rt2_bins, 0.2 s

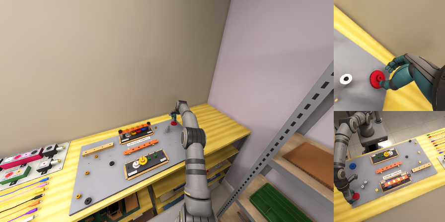R 655 -239 64, -1 0 -100, 98 -19 -1, 32, tips 13 17 105, 20 61 106, 6 62 106. Base. Camera 21 121 624, 76 -35 -55, -42 -91 0

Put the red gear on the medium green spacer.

0 128 128 128 128 128 128 154 128 128 128 128 128 128 128 128 128 128 128 128
